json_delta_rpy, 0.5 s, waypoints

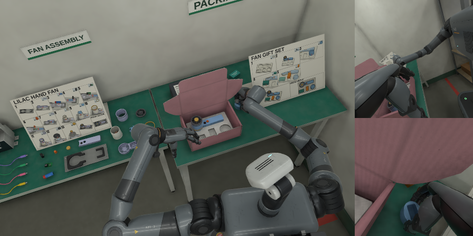R 709 -69 791, 2 10 -99, 100 7 3, 48, tips 16 12 124, 26 76 125, 6 77 125, -13 40 60. L 362 245 979, -9 -28 -96, -38 90 -23, 96, tips 17 13 122, 29 -106 123, 6 -107 125, -18 -107 121. Base. Camera -209 221 2004, 58 4 -81, -8 -99 -10

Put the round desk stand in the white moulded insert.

{"right": {"position": {"x": -39.5, "y": -21.4, "z": 27.0}, "grip": 0.35, "thumb": {"thumb_x": 1.4, "thumb_y": 21.0, "thumb_z": -3.0}, "index": {"index_x": -0.9, "index_y": -10.3, "index_z": -1.9}, "middle": {"middle_x": 0.0, "middle_y": -11.6, "middle_z": -2.9}, "ring": {"ring_x": 0.0, "ring_y": 1.0, "ring_z": -3.0}}, "left": {"position": {"x": 0.0, "y": 0.1, "z": 0.0}, "thumb": {"thumb_x": -0.1, "thumb_y": 0.0, "thumb_z": 0.0}}}
